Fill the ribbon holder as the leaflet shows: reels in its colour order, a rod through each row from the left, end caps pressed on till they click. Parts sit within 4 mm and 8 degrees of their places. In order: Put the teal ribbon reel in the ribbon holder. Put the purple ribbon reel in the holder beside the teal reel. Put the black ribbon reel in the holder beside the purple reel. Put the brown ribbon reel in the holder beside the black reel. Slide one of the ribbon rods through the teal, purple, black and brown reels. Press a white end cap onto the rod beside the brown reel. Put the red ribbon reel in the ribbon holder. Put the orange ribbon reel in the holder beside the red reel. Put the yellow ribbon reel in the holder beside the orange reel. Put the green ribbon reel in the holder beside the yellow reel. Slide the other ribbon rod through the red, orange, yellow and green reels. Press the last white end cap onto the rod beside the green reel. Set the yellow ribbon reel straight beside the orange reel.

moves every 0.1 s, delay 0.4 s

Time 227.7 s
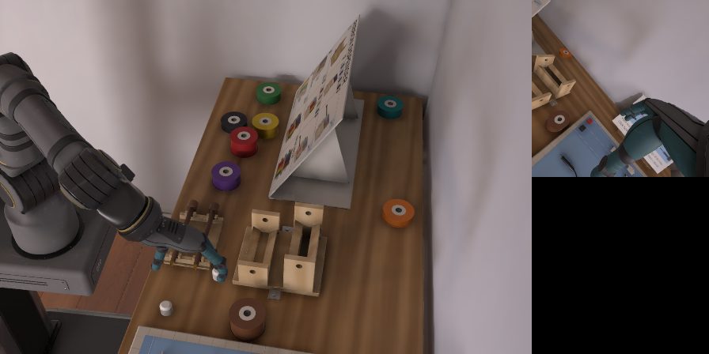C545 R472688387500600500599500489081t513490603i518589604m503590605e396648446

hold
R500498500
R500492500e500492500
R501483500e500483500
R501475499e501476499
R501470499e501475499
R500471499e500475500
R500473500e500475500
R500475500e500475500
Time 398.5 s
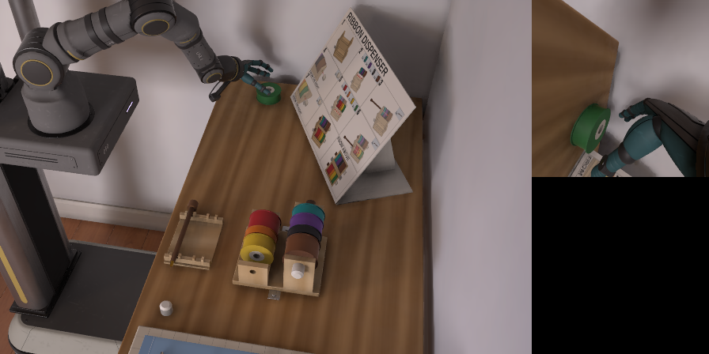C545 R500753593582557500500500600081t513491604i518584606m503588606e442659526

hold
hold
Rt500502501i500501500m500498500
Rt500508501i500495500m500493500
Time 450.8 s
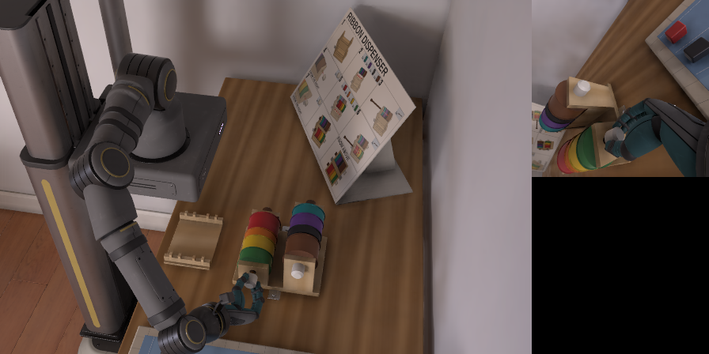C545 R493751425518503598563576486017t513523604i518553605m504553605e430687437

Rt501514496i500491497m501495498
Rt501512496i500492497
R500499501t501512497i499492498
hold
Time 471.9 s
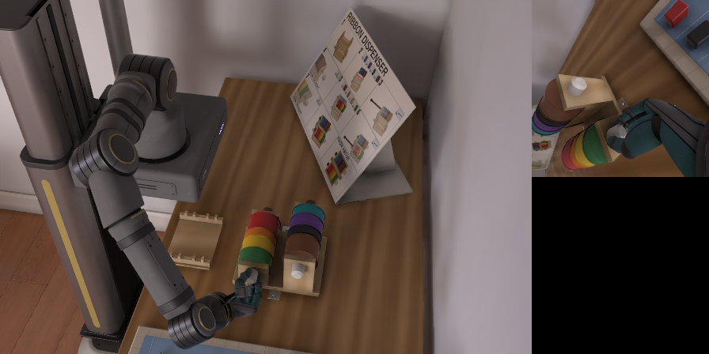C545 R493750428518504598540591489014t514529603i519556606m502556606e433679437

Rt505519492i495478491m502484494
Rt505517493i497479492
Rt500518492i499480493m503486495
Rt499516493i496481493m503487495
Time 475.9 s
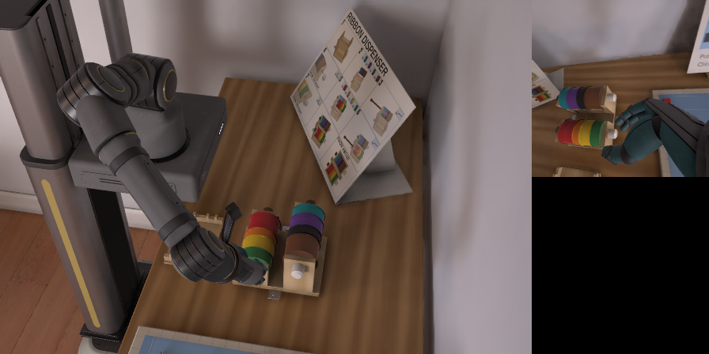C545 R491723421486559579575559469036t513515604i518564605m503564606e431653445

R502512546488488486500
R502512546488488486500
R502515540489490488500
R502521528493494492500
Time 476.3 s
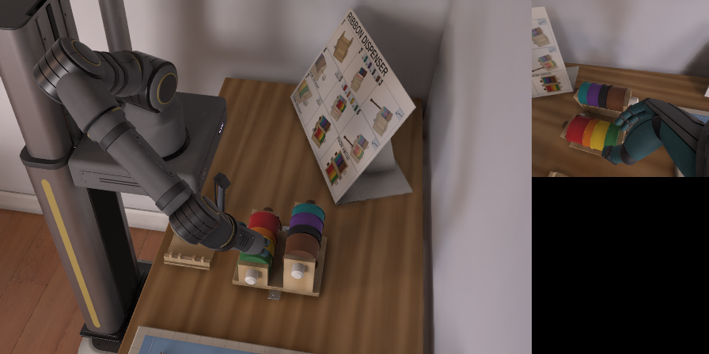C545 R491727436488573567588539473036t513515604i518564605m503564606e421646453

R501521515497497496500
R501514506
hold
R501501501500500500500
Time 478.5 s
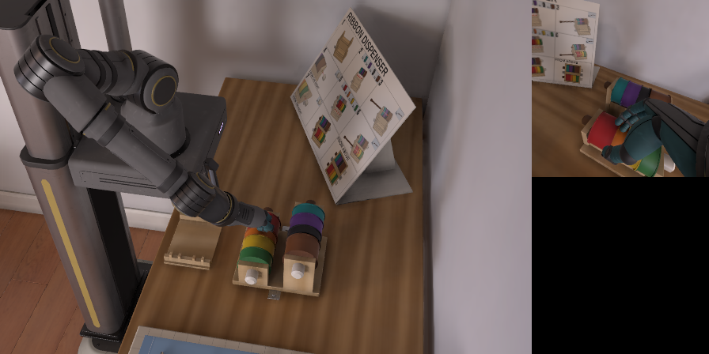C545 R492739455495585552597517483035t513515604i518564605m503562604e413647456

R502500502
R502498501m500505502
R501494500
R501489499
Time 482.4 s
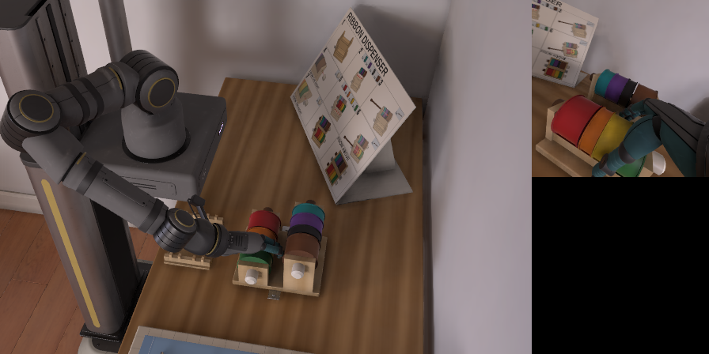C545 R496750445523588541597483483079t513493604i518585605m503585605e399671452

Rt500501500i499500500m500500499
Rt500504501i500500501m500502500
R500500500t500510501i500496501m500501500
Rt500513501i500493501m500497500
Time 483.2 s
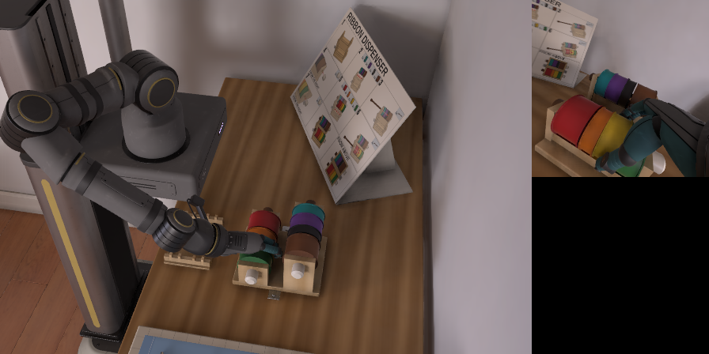C545 R496750445524588540597482482066t513501605i518579606m503580605e398672452

R501500502t501512500
hold
hold
R501500501
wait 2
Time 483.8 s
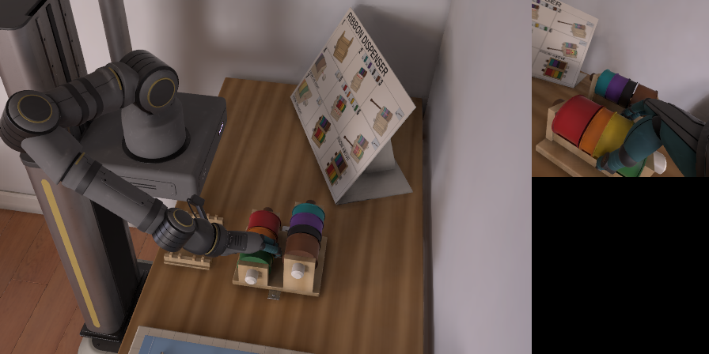C545 R496750445524588540597482482064t513502605i517578606m503579605e398672453

hold
Rt500509501i500494501m500497500
Rt500503500i500498500m500499500
Rt500499500i500501500m500501500
Rt500499500m500502500
Rt500499500i500502500m500502500
Rt500498500i500503500m500503500
Rt500495500i500504500m500505500
Rm500504500
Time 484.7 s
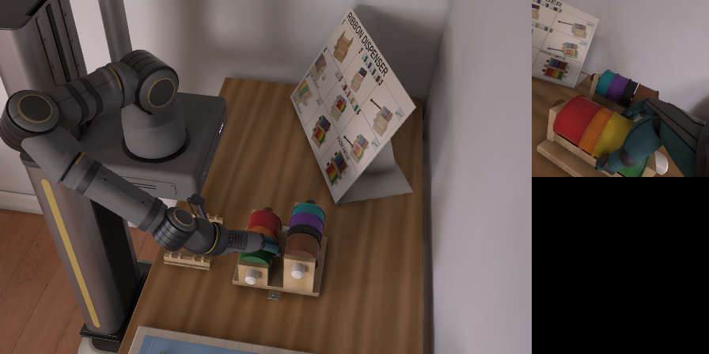C545 R496750446524588540597482482067t513500605i517579606m503580605e398672453

Rt500497500i500502500
hold
Rt500499500
hold
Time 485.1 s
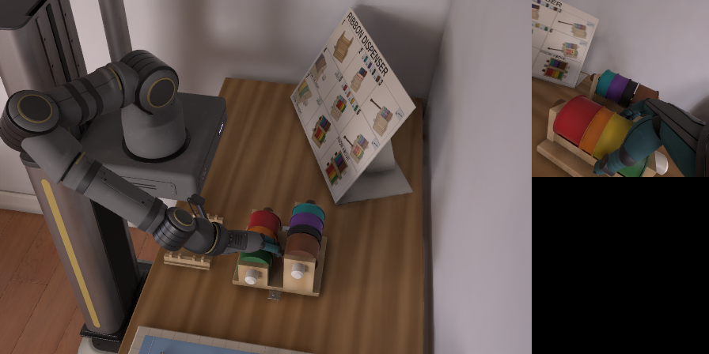C545 R496750446524588540597482482075t513496605i518584606m503584605e398672453

R501497500
R501484500
R503469501499500501500
R511457506498499502500
R521453513497497503500
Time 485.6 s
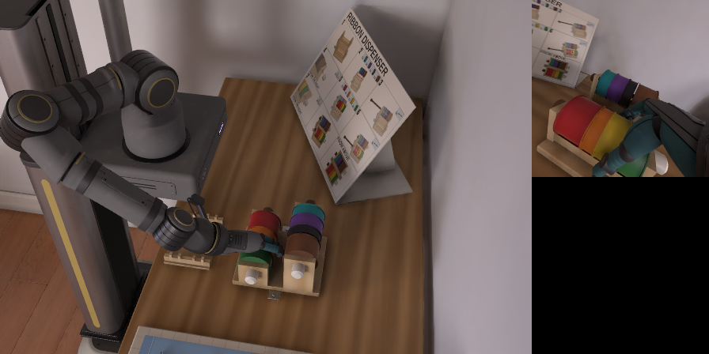C545 R496750446524588540597482482079t512494605i518585606m503585605e398672453

R534457521496496504500
R543462527495495505500
R548465531495495506500
R546468530495495506500
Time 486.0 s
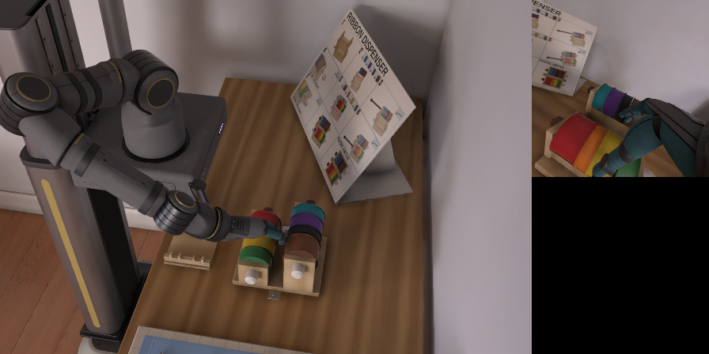C545 R498738447522589539597483483079t512494604i518585606m503585605e399664455

R531478521
R515490510498498501500
hold
hold
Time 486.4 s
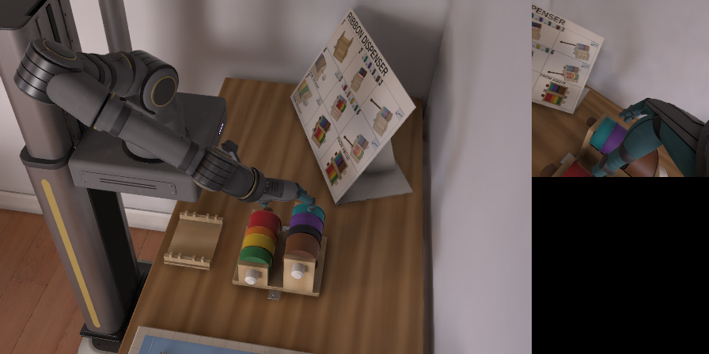C545 R513724457513593534599490490079t512494604i518585606m503585605e412648456

hold
hold
hold
hold
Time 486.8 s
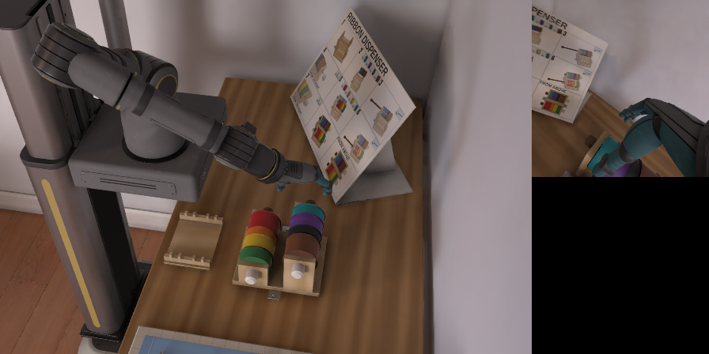C545 R518720460510594532599491493079t512494604i518585606m503585605e420641457

R500501500
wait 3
R516487512498498502500t500502500m500497500
R532475526496496504500t500508500i500494500m500492500
R542467538495495506500t500511500i500490500m500488500
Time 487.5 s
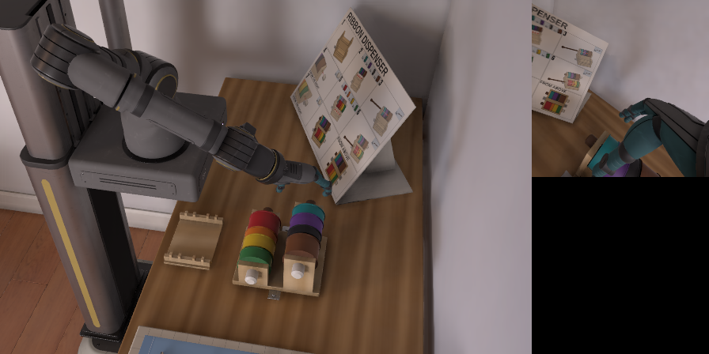C545 R518721460511594532599491493079t512494604i518585606m503585605e420642457

R542468542494495506500t500510500i500491499m500488500
R539468544494495506500t500510500i500491499m500488500
R537469547494495505500t500511500i500490500m500488500
R536470547495495505500t500511500i500488500m500488500
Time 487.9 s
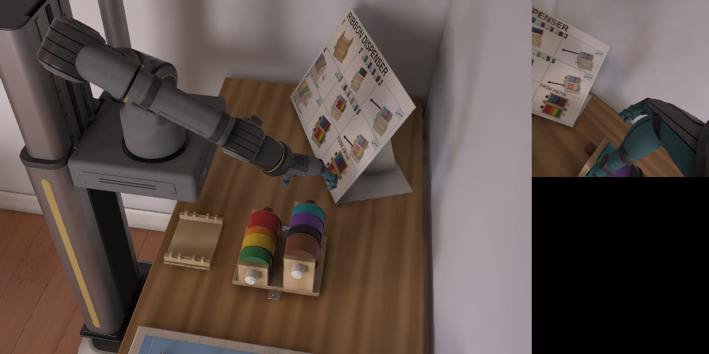C545 R523716464508595530600493495073t513497605i517583606m503582605e425638459

R535471548495495505500t500510500i500489500m500495500
R535470547495495506500t500503500i500495500m500496500
R535470548494495506500t500503500i500496500
R534471549494495505500t500502500
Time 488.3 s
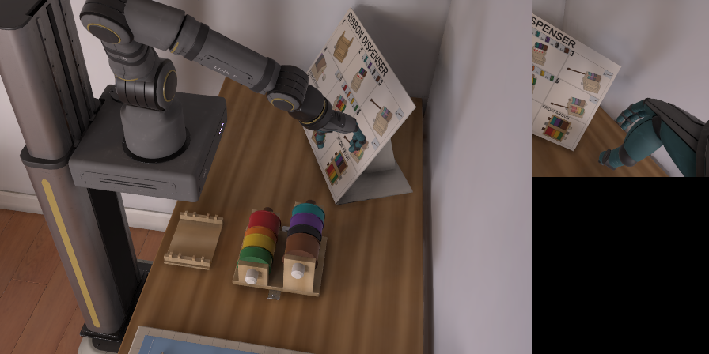C545 R537705480498597523600501502046t513510605i517570605m503567605e441627471

R533475552494494505500t501508498i500495499m500497499
R531481555494494505500t500502500i500499500m500499500
R529489559494494506500
R524499562494494506500
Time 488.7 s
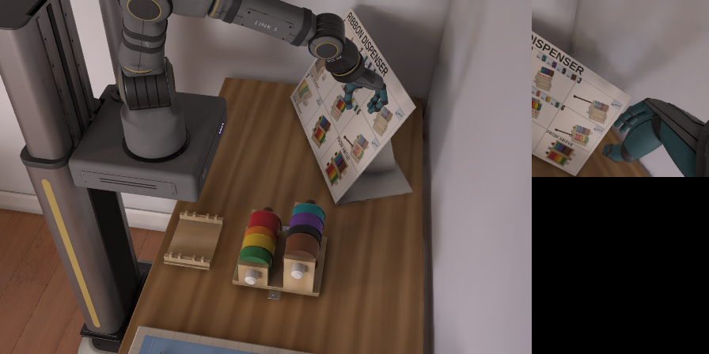C545 R550694498489598516599510508030t513517605i517560605m503560605e454625482

R520507563494494506500t500499500m500501500
R516513563493494505500e544528531
R514515561494495505500
R510515552495496504500
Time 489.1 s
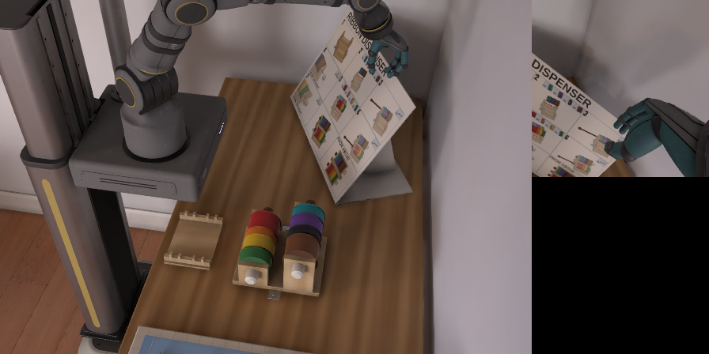C545 R561686517481598507597518514024t513521605i517558605m503558605e470629486

R507512540497497503500
R504506523498498502500
hold
hold
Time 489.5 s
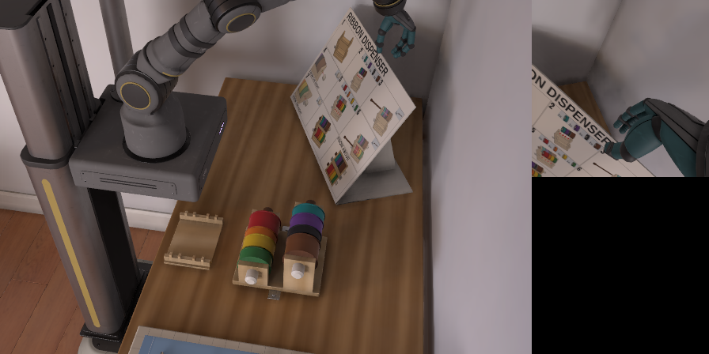C545 R568690540473596497594527519026t513520605i517558605m503559605e487640497

hold
hold
hold
hold
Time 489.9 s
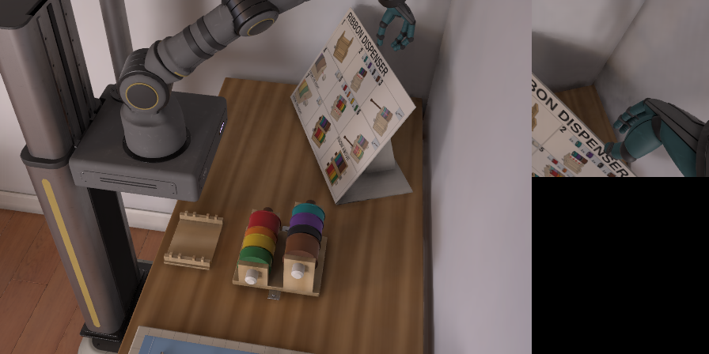C545 R570693551469595493593532520026t513520605i517558605m503559605e493647506

hold
R500498498
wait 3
R492510497500499499500
R486521496
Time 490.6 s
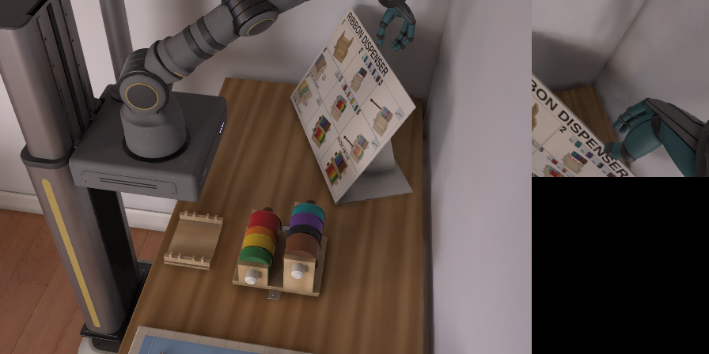C545 R570693550470595493593531520026t513520605i517558605m503559605e493647506

R482526495
R485524496
R490515497
hold
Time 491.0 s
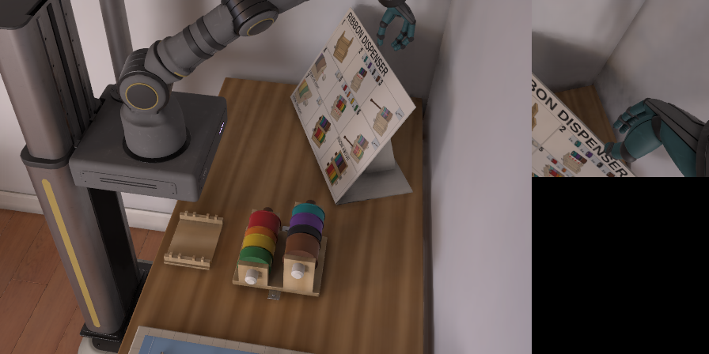C545 R569694550470595493593531521026t513520605i517558605m503559605e492646505

R499501499
hold
hold
Rt500503500i500497500m500497500
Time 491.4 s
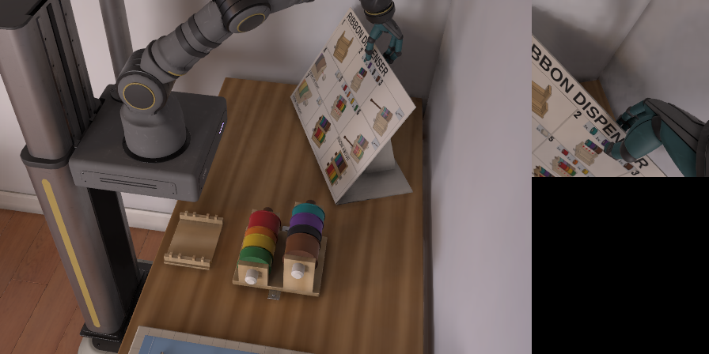C545 R564703549471595493593530521026t513520605i517558605m503559605e488642501

Rt500506500i500495500m500495500
Ri500495500
Rt500505500i500494500m500495500
Rt500505500i500494500m500495500
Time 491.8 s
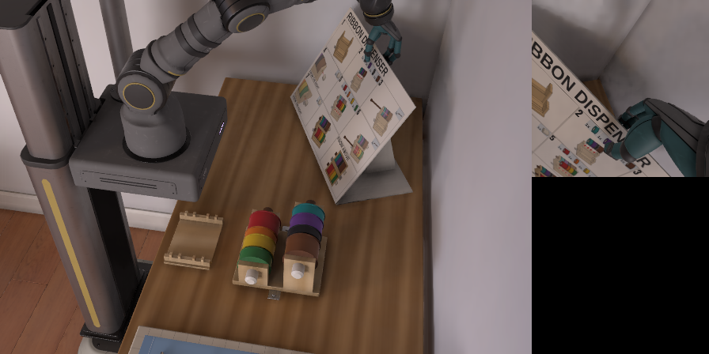C545 R563703549471595493593530521026t513520605i517558605m503559605e488641500

Rt500505500i500494500m500495500
Rt500505500i500494500m500495500
Rt500505500i500494500m500495500
Rt500500499i500494500m500495500
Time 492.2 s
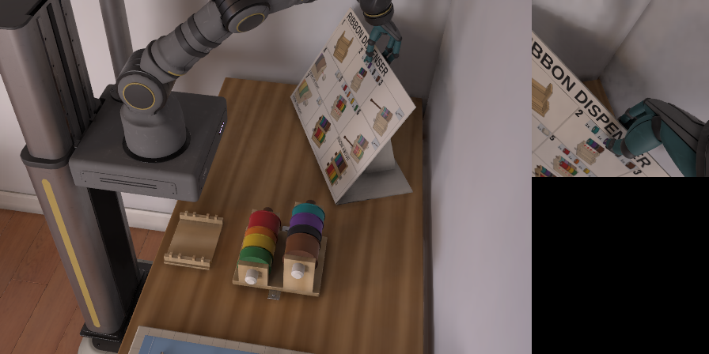C545 R563703549471595493593530521013t513526605i517552606m503553605e488641500

Rm500495500
R499499499t501510497i500493497m501498499
R492495498501500497500t503527489i499485493m501494496
R483490496502500493500t506539477i498477486m501490493
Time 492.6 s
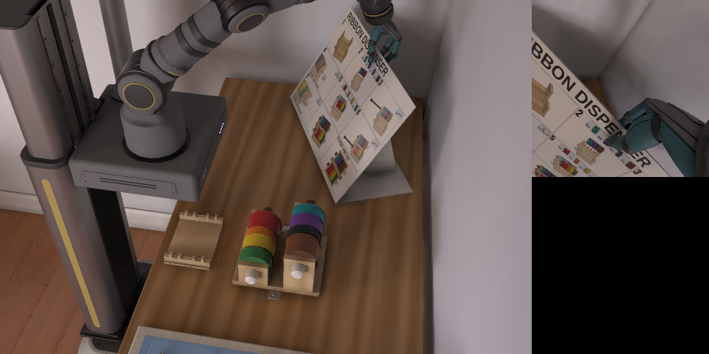C545 R563703549471595493593530521003t513530605i517545606m503547605e488641500

R477487494502500490500t506541473i497474483m500489493
R477485493502500490500t506538474i498472482
R483478495501501493500t506537475m499488492
R488471496501503497500
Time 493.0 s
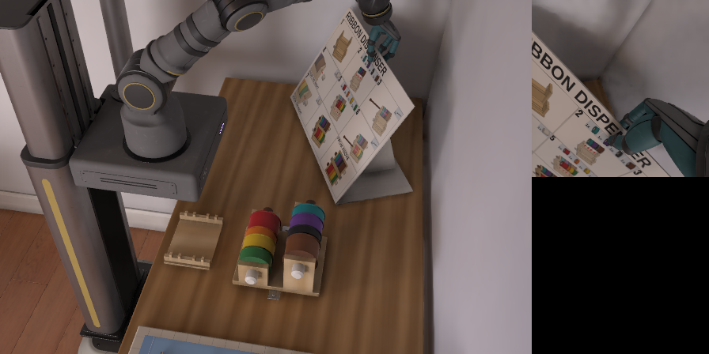C545 R562702549472596493593528521000t513532604i517542605m504543604e488640500

R486476495500507499500m498487492
R481487492500512500500
R476497491500516501500
R475500490500518501500
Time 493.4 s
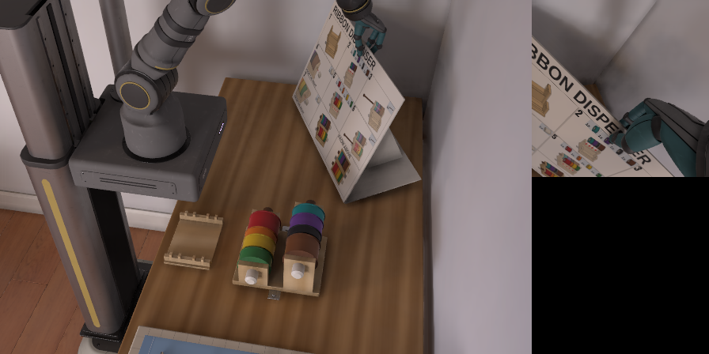C545 R555696547483599495596517521000t513534604i518542605m505544604e475630497

R475501491500518501500
R476501491500517501500
R479501492500515501500
R483501493500512501500
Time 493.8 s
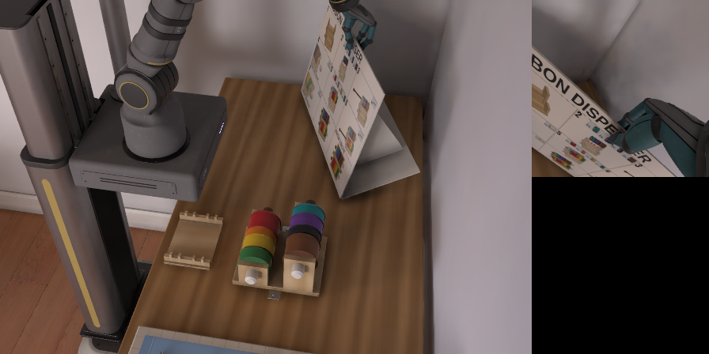C545 R548692545483599498598517506000t512534604i518542605m505544604e466626499

R490500495500507501500
hold
hold
R500499499500500500500
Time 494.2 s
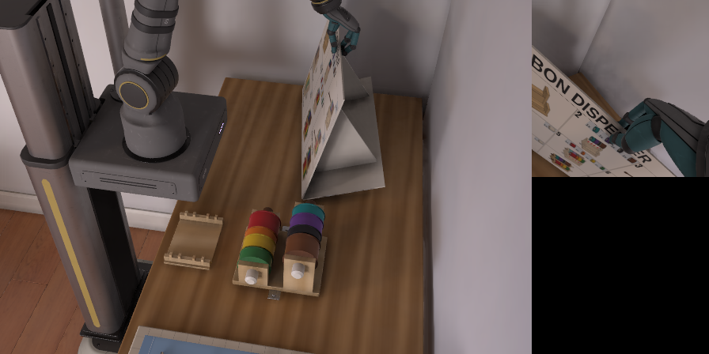C545 R539693542483598502597518485000t512534604i518542605m505544604e457622502

hold
hold
R501505500500503500500
R502512500501506500500
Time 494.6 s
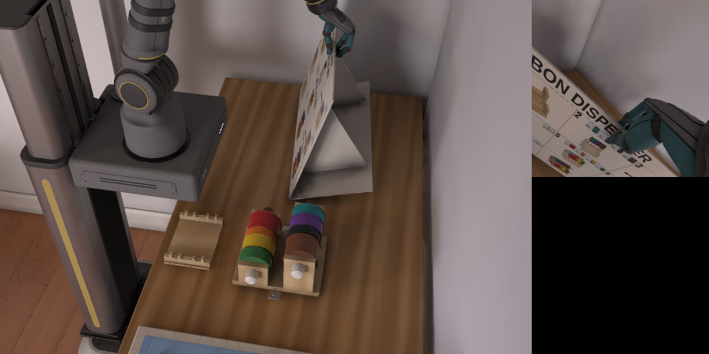C545 R537693541482598503597518481000t512534604i518542605m505544604e455622503

R506516500501507501500
R511516498501506503500t508538475i497473483e524507491
R515515496502504506500
R517516495502502508500
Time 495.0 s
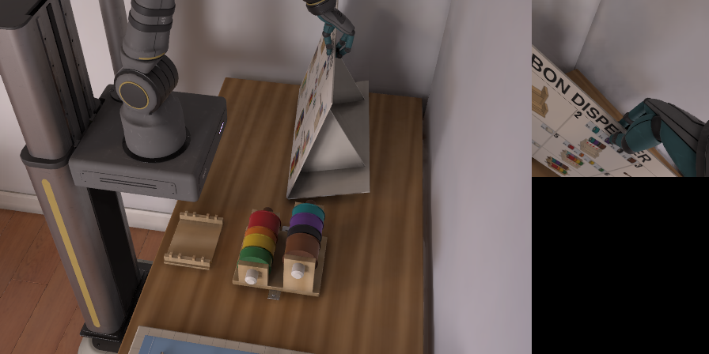C545 R537694541482598503596518479000t512534604i518542605m505544604e455622503

R516517494502500509500t507538474m500488493
R513517494502500508500
R507515495501500506500
hold
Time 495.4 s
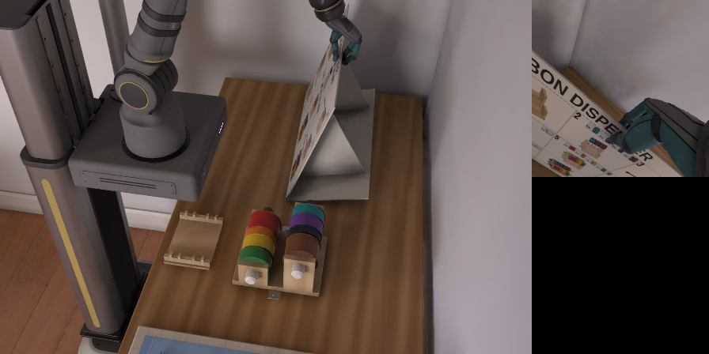C545 R542698541479598507594522473000t512534604i518542605m505544604e463624501

hold
hold
hold
R500500499t505530483i498478488m502491495
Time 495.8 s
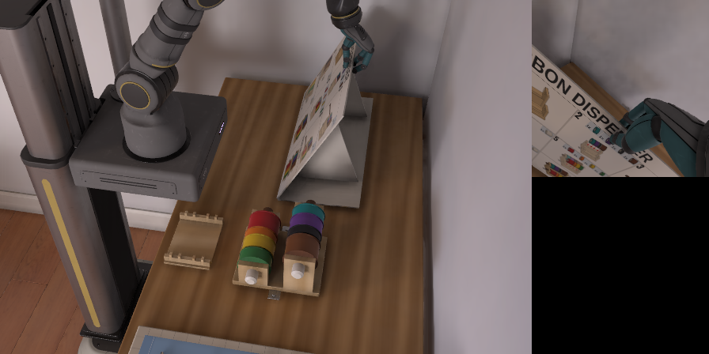C545 R547702539470595508591531473000t512534604i518542605m502544604e472628498

Rt501511496i499492497m501497499
Rt500499500i500501500m500501500
Rt500499500i500501500
Rt500498499i500501499m499501499
Ri500501499m499502499
Rt500495500i500507499m500506500
Rt501489501i500514499m499512500
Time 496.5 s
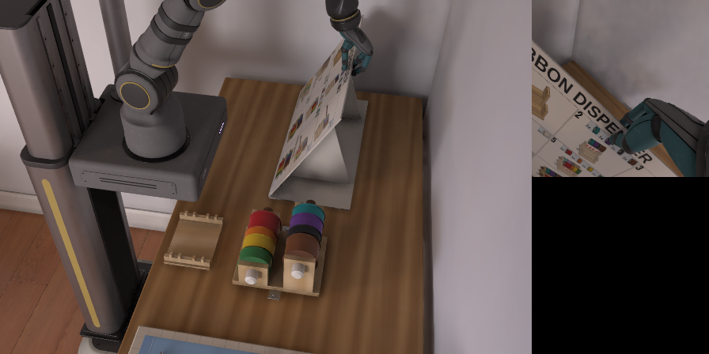C545 R546703539470595508591531473000t512533604i517544606m502545605e472629498

Rt501484501i500521498m500515500
R500500499t501482501i500519500m502517501
Rt500486500i500513501m502513501
hold
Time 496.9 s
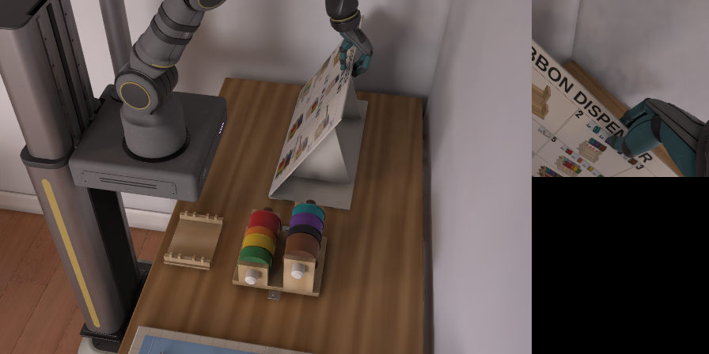C545 R546703539470595508591531473005t512530603i518547605m501549604e472629498

Rt500496500
hold
hold
Ri500499500
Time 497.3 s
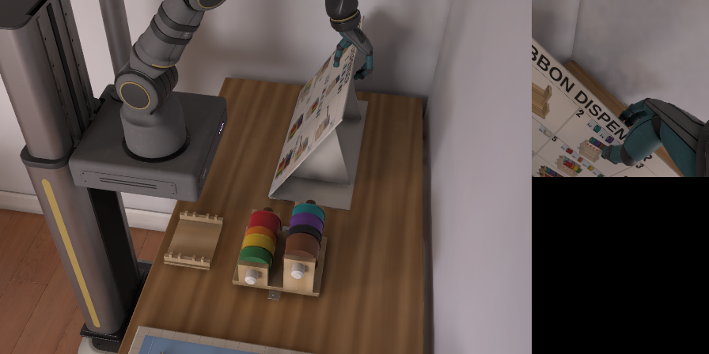C545 R546703539470595508591531473044t513512605i518569605m503567605e472629498

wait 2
R501497499
R506488498
R512477496
R515467493
R513461488
R507458483
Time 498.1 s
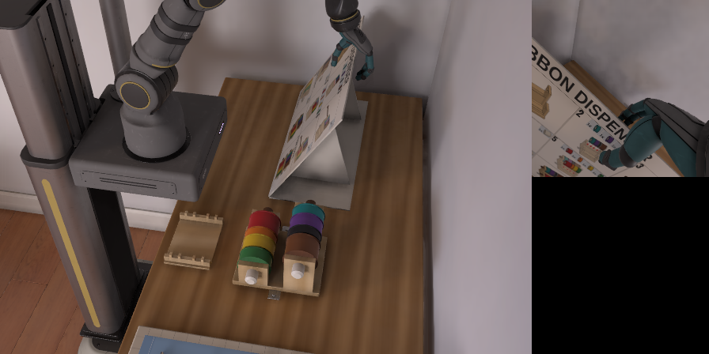C545 R546703539470595508591531473050t513508605i518570605m503570605e472629498

R501459479
R497465480
R497473484
R498484490
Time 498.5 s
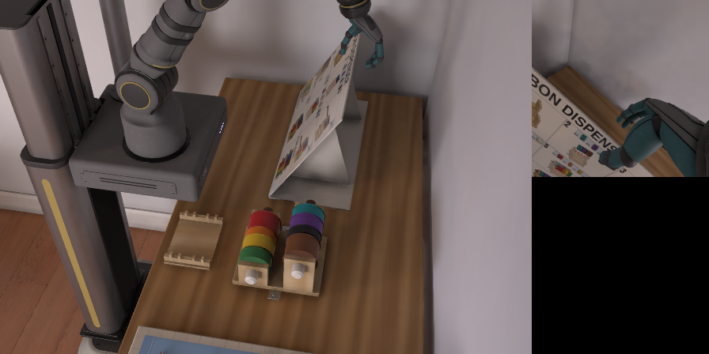C545 R551692537470595508591531473050t513508605i518570605m503570605e473629498

hold
hold
hold
hold
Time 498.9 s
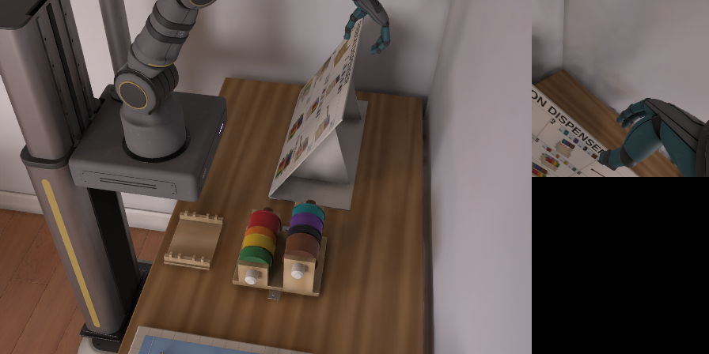C545 R551679531471595508591531473050t513508605i518570605m503570605e469627497

hold
hold
hold
R500501499
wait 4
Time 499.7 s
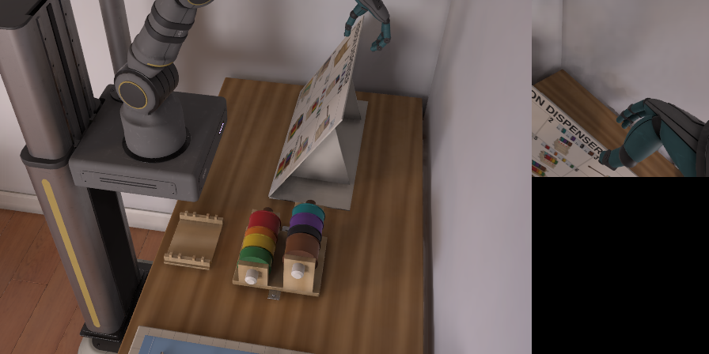C545 R550677530470595508591531473050t513508605i518570605m503570605e468627497

hold
hold
hold
hold
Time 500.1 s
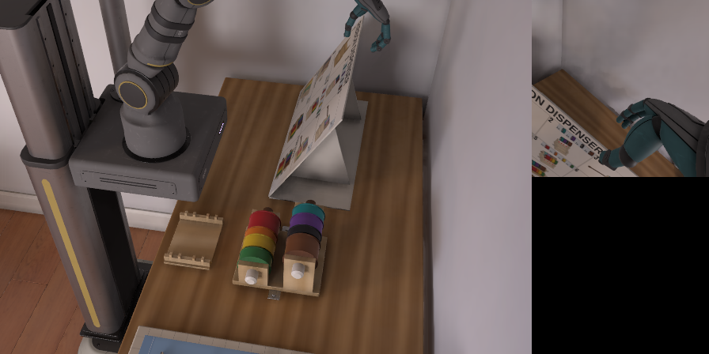C545 R550678530470595508591531473050t513508605i518570605m503570605e468627497

hold
hold
hold
hold
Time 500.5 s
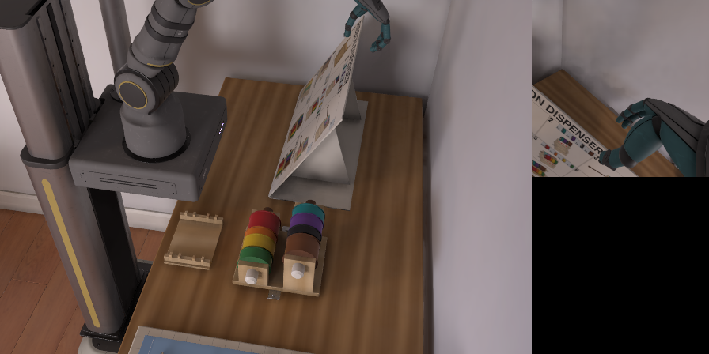C545 R550678530470595508591531473050t513508605i518570605m503570605e468627497

done
